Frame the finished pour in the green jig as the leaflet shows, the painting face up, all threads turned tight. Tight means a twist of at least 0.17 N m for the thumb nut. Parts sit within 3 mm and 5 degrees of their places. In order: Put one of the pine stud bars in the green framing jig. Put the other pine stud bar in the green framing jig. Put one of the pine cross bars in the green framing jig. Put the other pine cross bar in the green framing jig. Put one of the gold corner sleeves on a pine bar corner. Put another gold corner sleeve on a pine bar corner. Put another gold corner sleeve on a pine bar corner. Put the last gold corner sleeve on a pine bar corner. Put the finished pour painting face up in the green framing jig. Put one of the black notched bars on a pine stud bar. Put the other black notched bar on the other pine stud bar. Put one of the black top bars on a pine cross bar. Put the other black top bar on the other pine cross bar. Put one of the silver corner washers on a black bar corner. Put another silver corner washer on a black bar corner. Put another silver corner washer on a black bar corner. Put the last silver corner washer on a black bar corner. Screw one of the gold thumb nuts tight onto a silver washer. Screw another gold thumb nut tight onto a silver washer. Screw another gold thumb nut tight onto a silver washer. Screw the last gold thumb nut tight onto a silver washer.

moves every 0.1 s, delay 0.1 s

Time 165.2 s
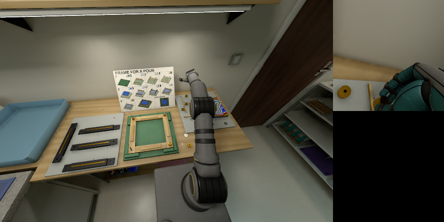C548 R549631426500600500559500581010t513527604i518551605m503550605e534575327 E491549

R442489435500496500500t501509498i499495499e477447446
R440497432500496500500t501509497m500497499e479457446
R440501432499496500500
R439502432499496500500i500494498
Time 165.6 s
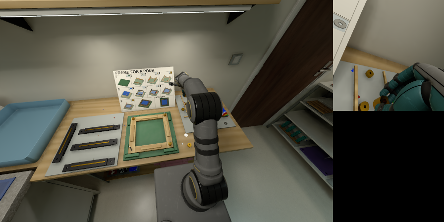C548 R531627406500600501555499583010t513528604i517551605m503550605e527556310 E491549

R440502432499495500500
R440501432499495500500
R440501433499495500500
R439501433499495500500
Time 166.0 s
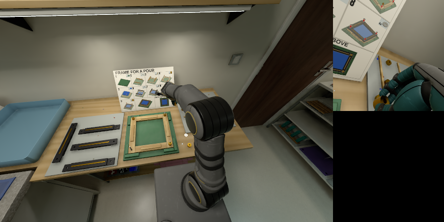C548 R511627384500600501551499586009t513528604i518551605m503550605e523548294 E491549

R439502433499495500500
R439502433499496500500
R440502433499496500500
R440501434500496500500
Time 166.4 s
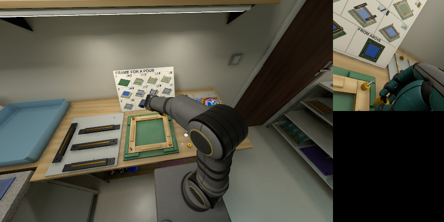C548 R491627363500600500546500589009t513528604i518550605m503550605e524544284 E491549

R440501433500495500500
R440501433
R440501433499496500500
R440502434499496500500
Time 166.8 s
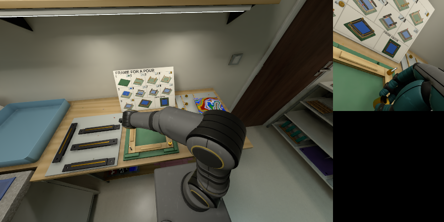C548 R469628339500600501542499591009t513528604i518550605m503550605e521544279 E491549

R442505436t500508498m501496498
R451513446499497501500
R463519459
R479517476
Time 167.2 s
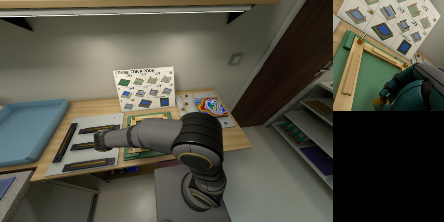C548 R453630322500600500539499592010t513528604i518550605m503550605e514546280 E491549

R490511488
hold
hold
hold
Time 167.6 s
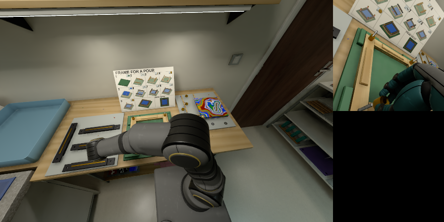C548 R449634318500600500538500592010t513527604i518550605m503550605e509548281 E491549

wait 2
R502499501
R502499502
hold
R502499502
hold
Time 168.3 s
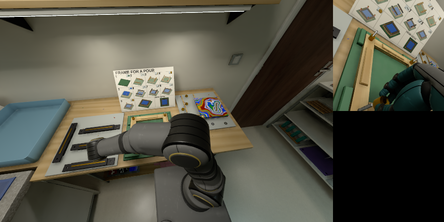C548 R450634318500600500538500593010t513527604i518550605m503550605e510548281 E491549

hold
R500504502502500500500
R499509502503500500500
R499510502
R500509501502500501500
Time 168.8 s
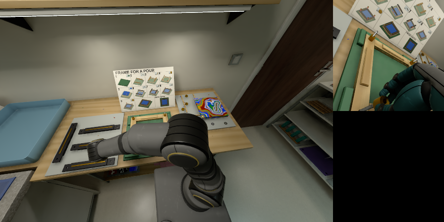C548 R449636318500600502538498593010t513527604i518550605m503550605e508548281 E491549

R501507501
R501506501
R501504501
hold
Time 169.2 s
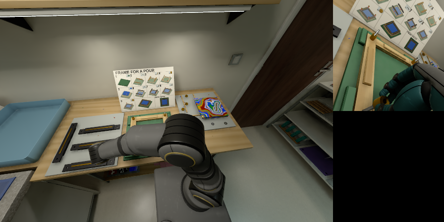C548 R449638319499600503538497592010t513527604i518550605m503550605e507549281 E491549

hold
hold
R501508501
R501516501
R501523501
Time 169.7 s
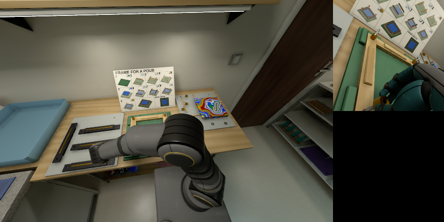C548 R449639319499600503538497592010t513527604i518550605m503550605e507549281 E491549

R501524501
R501520501
R501514501
R501508500
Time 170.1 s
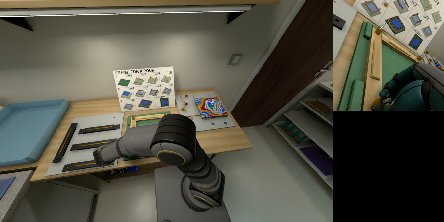C548 R449647319499600503538497592010t512527604i518550605m503550605e503552283 E491549

hold
hold
R501500501
hold
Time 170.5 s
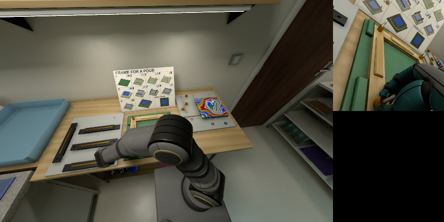C548 R449648319499600503538497593010t512527604i518550605m503550605e502552283 E491549

hold
R501499501500501500500t500505499i500498500m500498500
R501499501500502500500t500499500i500499500m500499500
Ri500501500m500501500
R501500501500502500500t500498500i500502500m500502500
Rt500498500i500503500m500503500
R501498500t500497500i500503500m500503500
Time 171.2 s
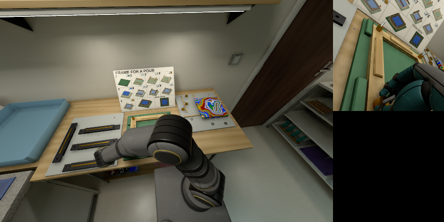C548 R449648319499600503540497592014t512525604i518552605m503552605e502552283 E491549

R501490500500499500500t500494500i500507500m500508500
R501479501500497500500
R501464501
R501453501i499503500
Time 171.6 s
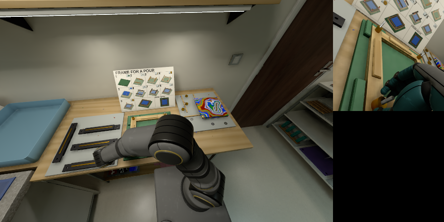C548 R449645319499600503539497592026t512520604i518558605m503559605e505550282 E491549

R501452500
R501460500
R501474501
hold
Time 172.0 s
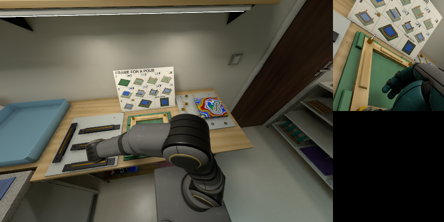C548 R449632318499600504538497593028t512519604i518560605m503560605e510547280 E491549

hold
hold
hold
B500499500
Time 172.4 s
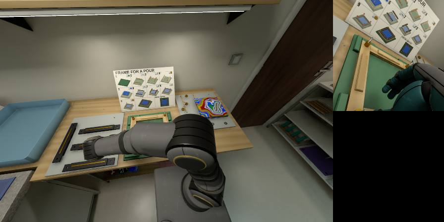C548 R449628319499600504538497593028t512519604i517560605m503560605e511547279 E491549

B500491500
B500476499
B499461499
R505498501 B499450499
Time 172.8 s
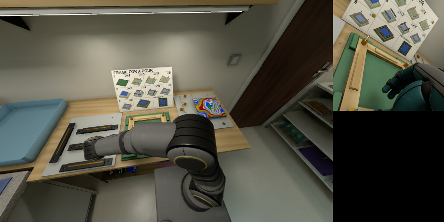C548 R450629319500600504538497592028t512519604i517560605m503560605e511547279 E491549

B499447499
B499451499
B499461499
B499477499
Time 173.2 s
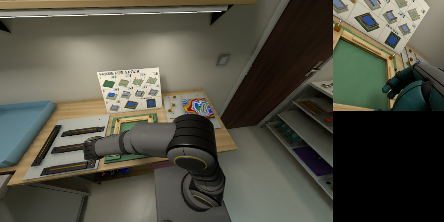C548 R449628318499600503538497593028t512519604i517560605m503560605e510547279 E491549

hold
hold
hold
hold
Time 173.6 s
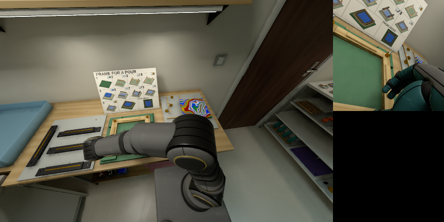C548 R449629319499600504538497593028t512519604i517560605m503560605e512547279 E491549

hold
hold
hold
R513499512499495500500t501495500i500504500m500505500
R526498524497488501500t501489500i500510500m500510500
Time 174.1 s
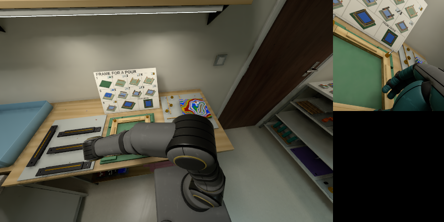C548 R449628319499600503538497593028t512519604i517560605m503560605e512547279 E491549

R543497541495478501500m500510500
R554496551493471501500
R559496556491465501500
R560496556491462500500
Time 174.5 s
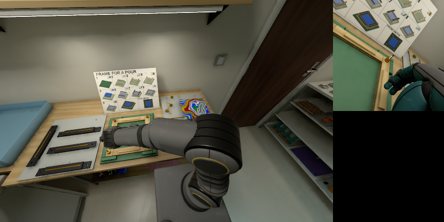C548 R460628329498600498519502598047t513509604i517570605m503570605e522544276 E491549

R556496553492461500500
R552496550493462499500
R548496548494462498500
R547496547494462496500
